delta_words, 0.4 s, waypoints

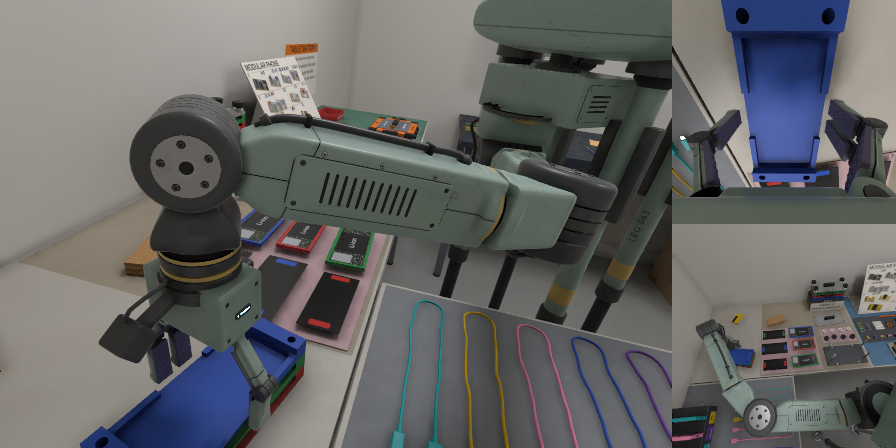R -93 333 262, 0 100 0, -88 0 48, 104. Base. Camera 381, 4 46 89, 100 -9 0

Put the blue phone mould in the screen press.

R right 0 ccw 1 close 18 B500500500
